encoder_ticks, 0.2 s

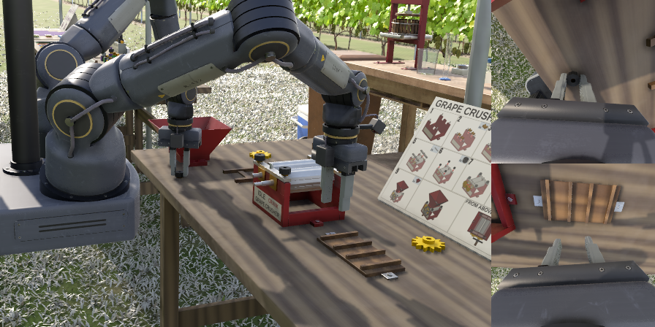R joints 34 52 45 89 -61 67 24, 524 -259 120, 0 0 -100, 15 -99 0, 44. L joints 1 46 -31 112 9 19 29, 391 338 20, 0 0 -100, 86 -50 0, 23. Torso joints 589. Base. Camera -107 -1262 519, 38 88 -27, 92 -39 4
2438,2634,2562,3058,1350,2805,2318,44,2063,2571,1700,3320,2151,2262,2382,23,589,0,0,2048

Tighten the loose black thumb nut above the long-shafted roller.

2426,2633,2565,3065,1351,2808,2312,44,2047,2551,1687,3327,2147,2278,2385,0,589,0,0,2048
